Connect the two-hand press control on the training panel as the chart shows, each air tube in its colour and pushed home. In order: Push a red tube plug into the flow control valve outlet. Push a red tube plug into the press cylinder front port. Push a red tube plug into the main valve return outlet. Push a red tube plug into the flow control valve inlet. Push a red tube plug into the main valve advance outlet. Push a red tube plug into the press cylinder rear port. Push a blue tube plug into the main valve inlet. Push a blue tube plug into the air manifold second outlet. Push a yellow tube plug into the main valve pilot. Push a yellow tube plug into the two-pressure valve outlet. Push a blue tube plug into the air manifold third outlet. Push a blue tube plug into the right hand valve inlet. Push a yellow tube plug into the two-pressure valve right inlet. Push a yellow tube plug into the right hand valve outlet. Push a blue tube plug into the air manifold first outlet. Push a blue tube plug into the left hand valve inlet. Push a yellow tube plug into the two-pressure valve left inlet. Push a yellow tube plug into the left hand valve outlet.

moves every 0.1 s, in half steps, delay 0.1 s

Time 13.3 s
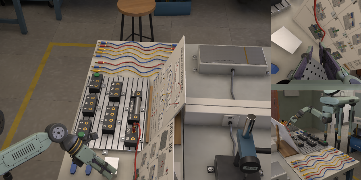C543 R473785436573565480540435435020e349747405

R512526439484486490500
R507516464491494492500
R504508486
hold
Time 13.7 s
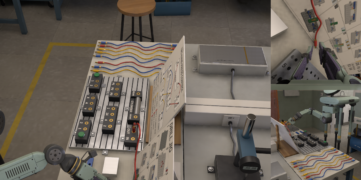C543 R475789427578560480540429443020e344753404

hold
hold
hold
R508502501500498500500
R517508502
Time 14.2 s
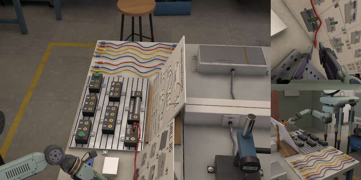C543 R475789427578559480540428443020e345753404

R528514503500496500500
R537520501
R538522500500498500500
R537522498
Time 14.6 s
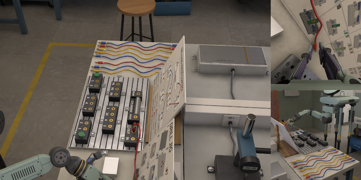C543 R482792427578560482541429444020e351756403

R529518497
R520516496
R512510496
R506504498
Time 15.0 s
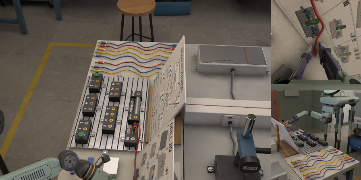C543 R488796427578559482541428444020e356758403

hold
hold
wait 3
R500500500502500499480
hold
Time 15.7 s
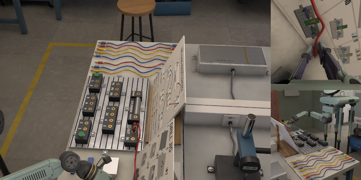C543 R488796426579559482541428444020e356758403

hold
hold
hold
hold
